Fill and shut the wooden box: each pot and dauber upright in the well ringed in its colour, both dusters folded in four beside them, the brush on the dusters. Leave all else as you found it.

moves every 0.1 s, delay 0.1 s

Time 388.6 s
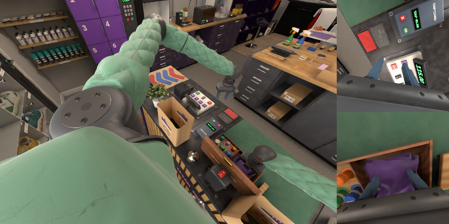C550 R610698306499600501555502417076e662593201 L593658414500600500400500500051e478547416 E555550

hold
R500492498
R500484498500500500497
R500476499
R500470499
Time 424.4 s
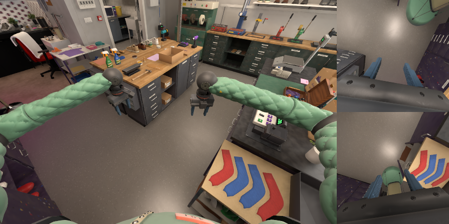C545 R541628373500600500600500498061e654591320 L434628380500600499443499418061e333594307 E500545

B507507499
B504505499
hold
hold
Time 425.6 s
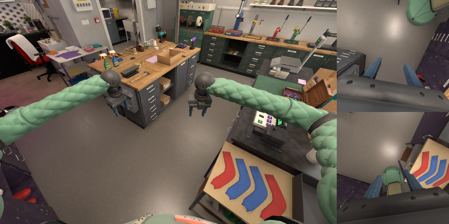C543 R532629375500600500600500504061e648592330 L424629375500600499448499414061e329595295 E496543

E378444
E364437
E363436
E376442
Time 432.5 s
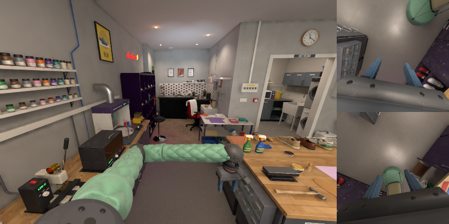C516 R634639285500600500562500422061e666602164 L571639373499600500400499491061e450605402 E550516

B535517509
B533517509
L499498498 B534518509
B534517509
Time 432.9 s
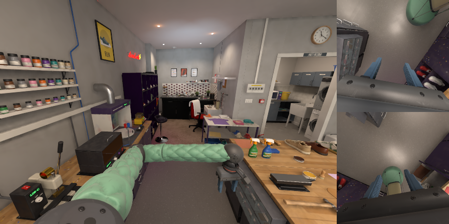C516 R634639285500600500562500422061e666602165 L571639373499600500400499491061e450605403 E550516

B533516509
B533517509
B532517509
B533516509
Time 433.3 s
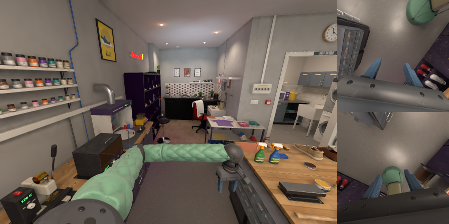C516 R634639285500600500562500422061e666602164 L571639373499600500400499491061e450605402 E550516

B532516508
B531516508
B531516508
B530515508
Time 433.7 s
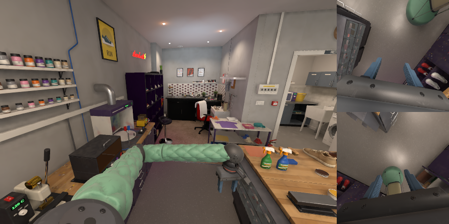C516 R634639285500600500562500422061e666602165 L571639373499600500400499491061e450605402 E550516

B529514508
B529514508
B527514507
B525513507
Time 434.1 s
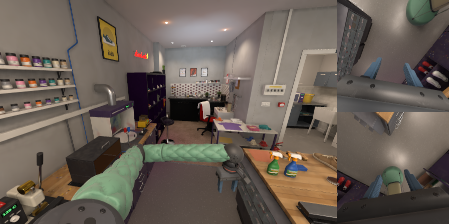C516 R634639285500600500562500422061e666602164 L571639373499600500400499491061e450605402 E550516

B525513507
B524512506
B523511506
B522511506
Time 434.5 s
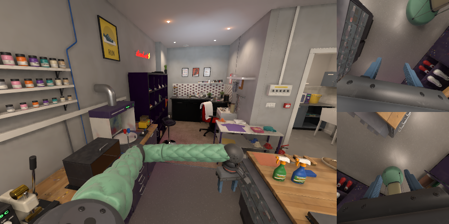C516 R634639285500600500562500422061e667602164 L571639373499600500400499491061e451605402 E550516

B521510505
B519509505
B517509505
B516508504
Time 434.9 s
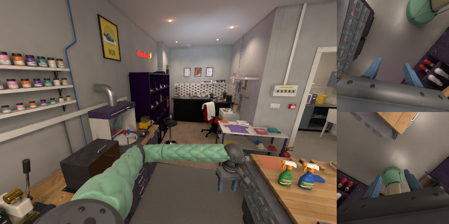C516 R634639285500600500562500422061e666602164 L571639372499600500400499491061e450605402 E550516

B515507504
B514507504
B512507503
B510505502
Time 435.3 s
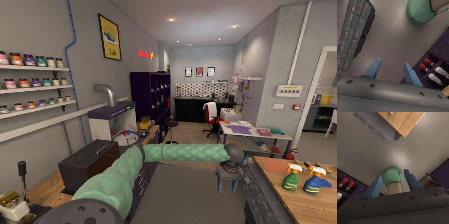C516 R634639285500600500562500422061e666602164 L571639373499600500400499491061e450605402 E550516

B509504502
B507504502
B505503502
B504502501
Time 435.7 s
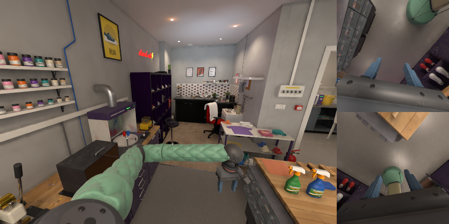C516 R634639285500600500562500422061e666602164 L571639372499600500400499491061e450605402 E550516

B503501501
hold
hold
B501501500
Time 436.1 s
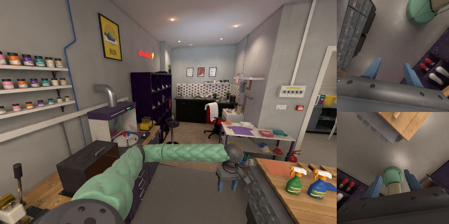C516 R634639285500600500562500422061e666602164 L571639373499600500400499491061e450605402 E550516

B502501500
B503501500
B504502500
B505503500
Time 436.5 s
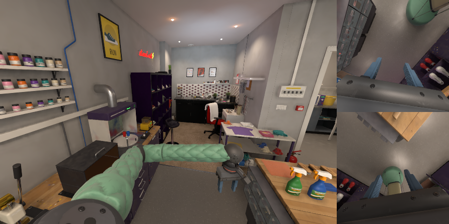C516 R635639285500600500562500422061e667602165 L571639373499600500400499491061e451605403 E550516

B506503501
B506503501
B507503501
B508504501
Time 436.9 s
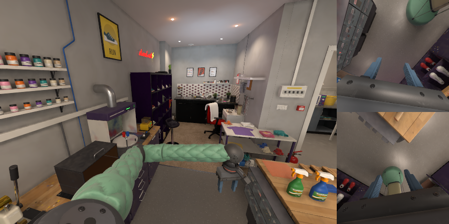C516 R635639285500600500562500422061e667602165 L571639373499600500400499491061e451605402 E550516

B509505501
B510505501
B511505501
B511505502
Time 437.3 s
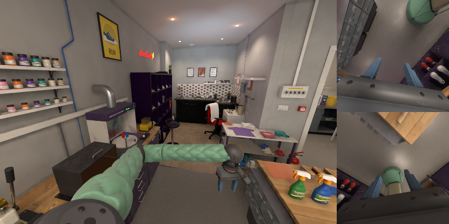C516 R635639285500600500562500422061e667602165 L571639373499600500400499491061e451605403 E550516

B512506502
B513507501
B514507501
B515507502
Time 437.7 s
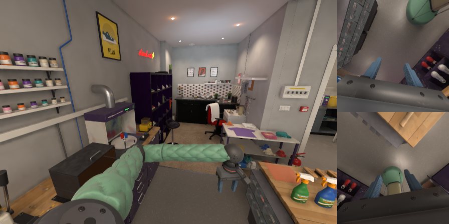C516 R635639285500600500562500422061e667602165 L571639373499600500400499491061e451605403 E550516

B516507502
B516508502
B517509502
B518509502
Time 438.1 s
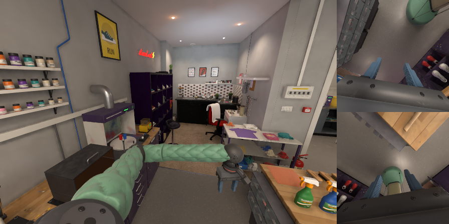C516 R635639285500600500562500422061e667602165 L571639373499600500400499491061e451605403 E550516

B519509503
B519509503
B520510502
B521510502
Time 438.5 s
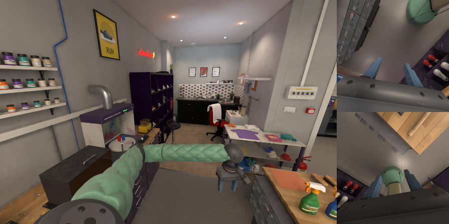C516 R635639285500600500562500422061e667602165 L571639373499600500400499491061e451605403 E550516

B522511503
B522511503
B523511503
B524511503
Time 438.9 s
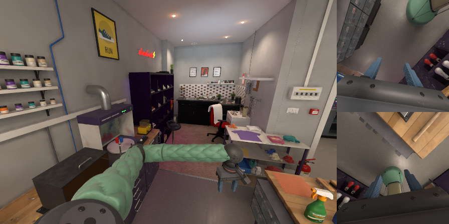C516 R635639285500600500562500422061e667602165 L571639373499600500400499491061e451605403 E550516

B524512503
B525513503
B526513503
B526512503
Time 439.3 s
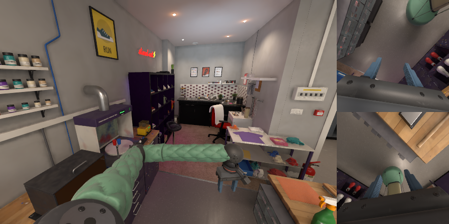C516 R635639285500600500562500422061e667602165 L571639373499600500400499491061e451605403 E550516

B527513503
B527513503
B528514504
B528514504
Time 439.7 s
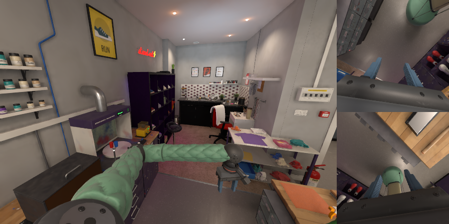C516 R635639285500600500562500422061e666602165 L571639373499600500400499491061e450605403 E550516

B529514503
B529515504
B530515504
B530514503
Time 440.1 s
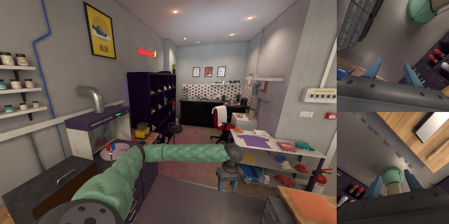C516 R635639285500600500562500422061e667602165 L571639373499600500400499491061e451605402 E550516

B531515504
B531516504
B531515504
B532515504
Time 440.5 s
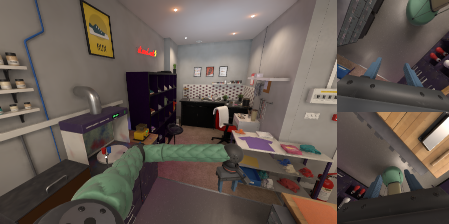C516 R635639285500600500562500422061e667602164 L571639373499600500400499491061e451605402 E550516

B532516504
B532516504
B533516504
B533516504
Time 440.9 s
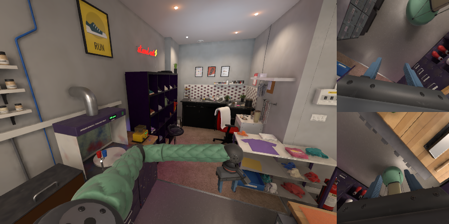C516 R635639285500600500562500422061e667602165 L571639373499600500400499491061e451605403 E550516

B533517504
B534517504
B534516504
B534517504
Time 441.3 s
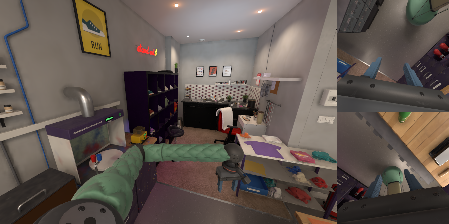C516 R635639285500600500562500422061e667602164 L571639373499600500400499491061e451605402 E550516

B534517504
B534517504
B534517505
B535517504
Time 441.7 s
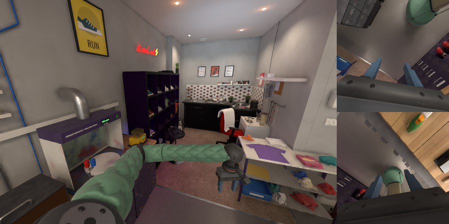C516 R634639285500600500562500422061e666602165 L571639373499600500400499491061e450605402 E550516

B535517504
B535517505
B535517505
B534517504
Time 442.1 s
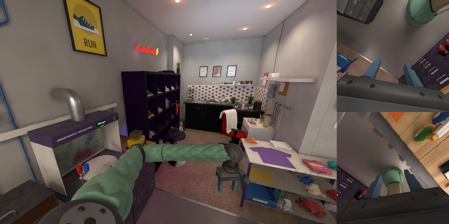C516 R635639285500600500562500422061e666602164 L571639373499600500400499491061e450605402 E550516

B535517504
B535517504
B535517504
B535517504
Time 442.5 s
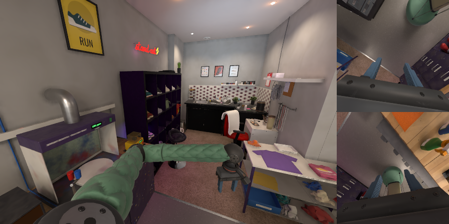C516 R635639285500600500562500422061e667602164 L571639373499600500400499491061e451605402 E550516

B535517504
B534517504
B535518505
B534517505
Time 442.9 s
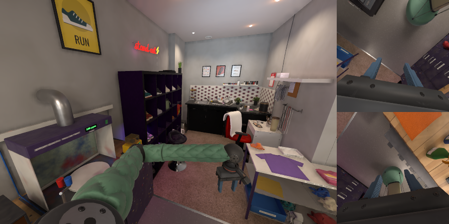C516 R634639285500600500562500422061e666602165 L571639373499600500400499491061e450605403 E550516

B534516504
B534517504
B534517504
B533516504
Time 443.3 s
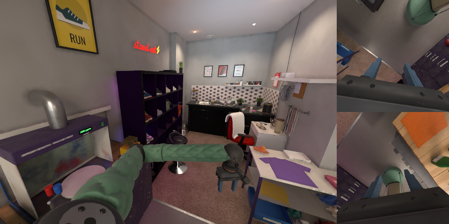C516 R634639285500600500562500422061e667602164 L571639373499600500400499491061e450605402 E550516

B534516504
B532516504
B532516504
B533516504
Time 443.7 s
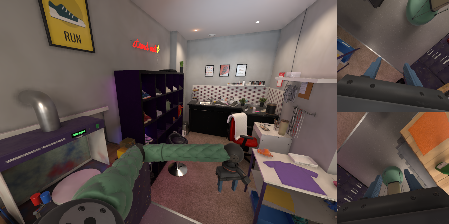C516 R634639285500600500562500422061e666602164 L571639373499600500400499491061e450605402 E550516

B532516504
B532516504
B531515504
B530515504
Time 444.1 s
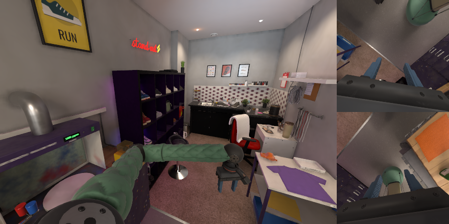C516 R635639285500600500562500422061e667602164 L571639373499600500400499491061e451605402 E550516

B530515503
B530514503
B529514504
B528514504
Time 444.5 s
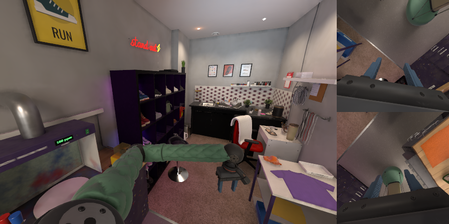C516 R634639285500600500562500422061e666602164 L571639373499600500400499491061e450605402 E550516

B529514503
B528514503
B528514504
B527513504
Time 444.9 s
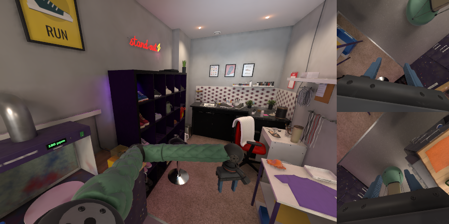C516 R635639285500600500562500422061e667602165 L571639373499600500400499491061e451605403 E550516

B526513503
B526513503
B524512503
B525512503
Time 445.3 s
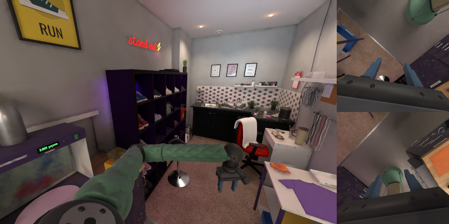C516 R634639285500600500562500422061e666602164 L571639373499600500400499491061e450605402 E550516

B524511503
B523511503
B523511503
B522511503
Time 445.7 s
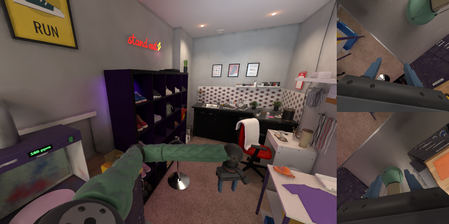C516 R634639285500600500562500422061e666602164 L571639373499600500400499491061e450605402 E550516

B521511502
B520510502
B519509503
B519509502
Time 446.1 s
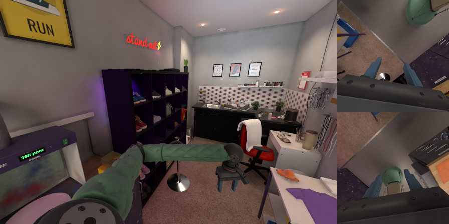C516 R634639285500600500562500422061e666602164 L571639372499600500400499491061e450605402 E550516

B518509502
B517509502
B517508502
B516508502
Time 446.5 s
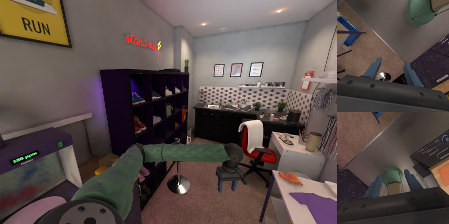C516 R634639285500600500562500422061e667602164 L571639373499600500400499491061e451605402 E550516

B515507502
B514507502
B514507502
B513506501
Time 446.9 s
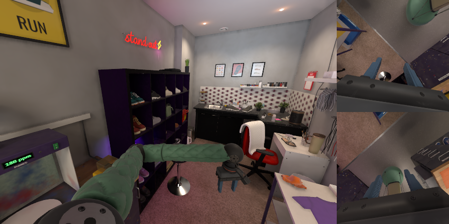C516 R634639285500600500562500422061e667602164 L571639373499600500400499491061e450605402 E550516

B512506501
B511505502
B510505501
B509505501
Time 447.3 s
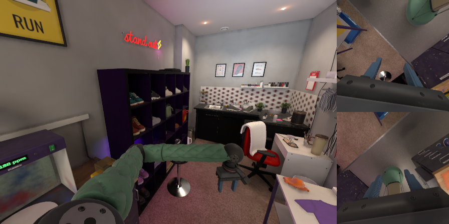C516 R634639285500600500562500422061e666602164 L571639373499600500400499491061e450605402 E550516

B508504501
B508503501
B507503501
B506503501
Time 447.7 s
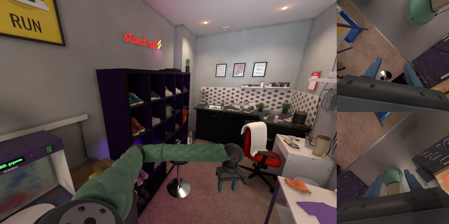C516 R634639285500600500562500422061e667602164 L571639373499600500400499491061e450605402 E550516

B505503501
B504502500
B503501500
B502501501
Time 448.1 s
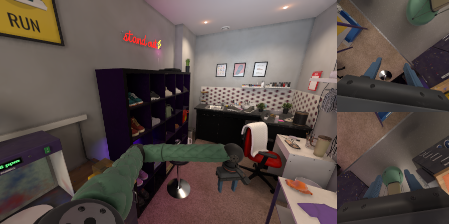C516 R634639285500600500562500422061e667602164 L571639372499600500400499491061e450605402 E550516

B502501500
hold
hold
hold
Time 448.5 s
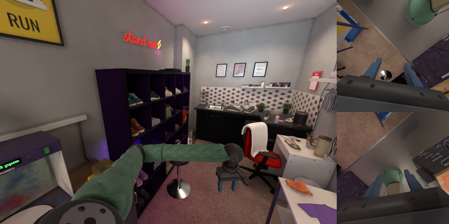C516 R634639285500600500562500422061e666602164 L571639373499600500400499491061e450605402 E550516

hold
E494502
E474510
E444522
E411535
E382546
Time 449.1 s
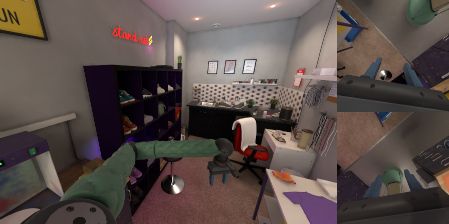C519 R625638304500600500573500431061e674601189 L550638382499600500403499477061e426604394 E542519

E365552
E359554
E367551
E388544
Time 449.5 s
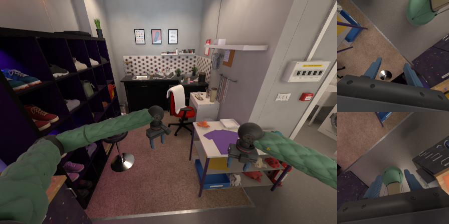C532 R562633362500600500598500482061e666596293 L457633386500600499431499427061e346599328 E509532

E418532
hold
hold
hold
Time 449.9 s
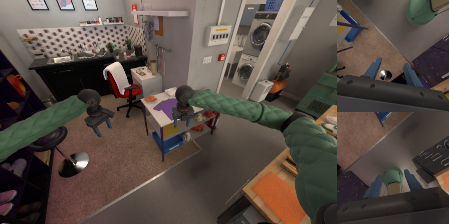C539 R513630377500600500599500517061e634593347 L406630364500600499460499408061e322596273 E489540

hold
hold
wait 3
B501500501
B503500502
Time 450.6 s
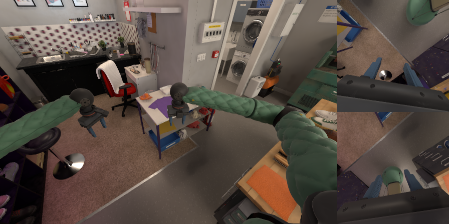C540 R511630378500600500598500518061e632593350 L404630363500600499461499408061e321596270 E488540

B506499502
B508499503
B510499504
B512499505
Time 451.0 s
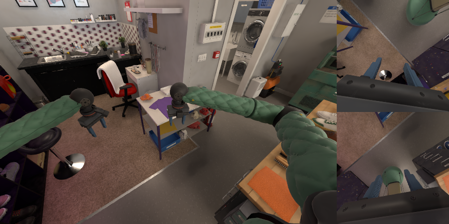C540 R511630378500600500598500518061e632593351 L404630363500600499461499408061e321596271 E488540

B513499506
B515498507
B517498508
B519498509
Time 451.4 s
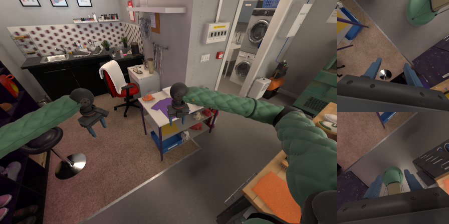C540 R511630378500600500598500518061e632593351 L404630363500600499461499408061e321596271 E488540

B521498509
B522498510
B524497511
B526497512
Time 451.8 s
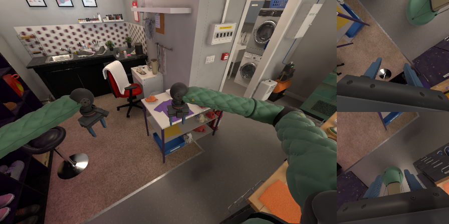C540 R511630378500600500598500518061e632593351 L404630363500600499461499408061e321596271 E488540

B527497512
B528497512
B529497513
B531497514
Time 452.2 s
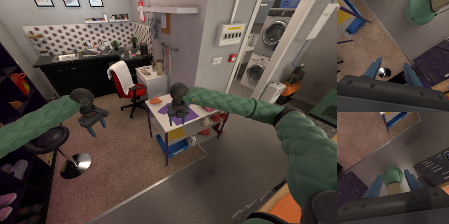C540 R511630378500600500598500518061e632593352 L404630363500600499461499408061e321596271 E488540

B531497514
B532497514
B533497515
B532497515
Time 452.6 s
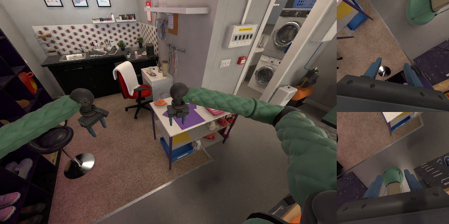C540 R511630378500600500598500518061e632593352 L404630363500600499461499408061e321596271 E488540

B534497515
B533497515
B534496516
B534496515
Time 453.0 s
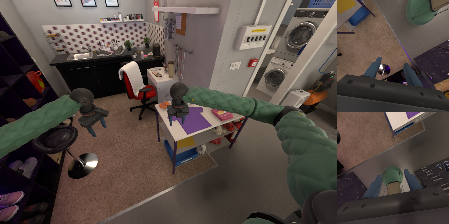C540 R511630378500600500598500518061e632593352 L404630363500600499461499408061e321596271 E488540

B533497515
B533497515
B533497515
B533497515
